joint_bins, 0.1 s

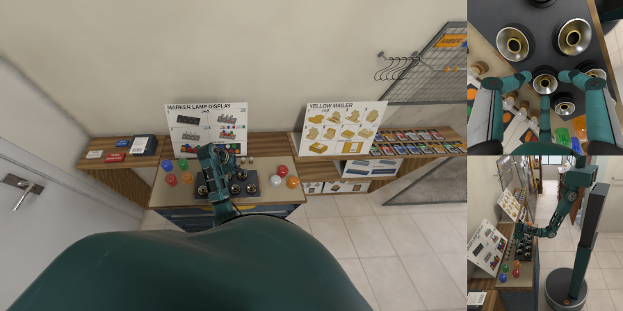R joints -43 17 102 -41 -106 -116, 413 219 61, 0 0 -100, -80 59 0, 53, tips 0 -35 152, 30 17 152, -30 17 152. Torso joints 759. Base. Head 25 55. Camera 95 31 762, 51 24 -82, 43 -90 0

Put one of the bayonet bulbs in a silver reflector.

128 128 128 128 128 128 91 128 128 128 128 128 128 128 128 128 136 128 128 128 128 128
